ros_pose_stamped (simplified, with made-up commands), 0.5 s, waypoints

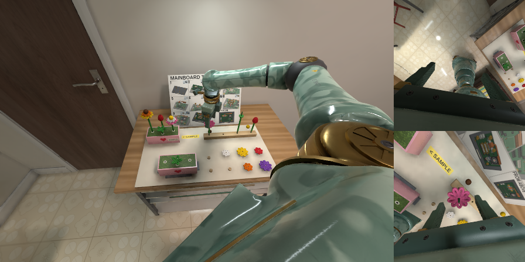R 459 -440 142, -3 -3 -100, 40 -91 2, 70. L 455 190 445, 0 0 -100, 0 -100 0, 110. Base. Camera 116 -53 609, 52 -45 -73, -65 -76 0
right_pose: {position: {x: 0.4590, y: -0.4400, z: 0.1417}, orientation: {x: 0.978, y: 0.206, z: -0.016, w: 0.014}}
right_gripper: {position: 0.0704}
left_pose: {position: {x: 0.4551, y: 0.1897, z: 0.4448}, orientation: {x: -1.000, y: 0.000, z: 0.001, w: 0.000}}
left_gripper: {position: 0.1100}
base: {forward: 0.0000, left: 0.0000, turn_left: 0.000}

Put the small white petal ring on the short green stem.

right_pose: {position: {x: 0.3757, y: -0.4447, z: 0.1276}, orientation: {x: 0.986, y: 0.168, z: -0.010, w: 0.006}}
right_gripper: {position: 0.0539}
left_pose: {position: {x: 0.4546, y: 0.1899, z: 0.4449}, orientation: {x: -1.000, y: 0.000, z: 0.000, w: 0.000}}
base: {forward: 0.0001, left: 0.0001, turn_left: 0.000}
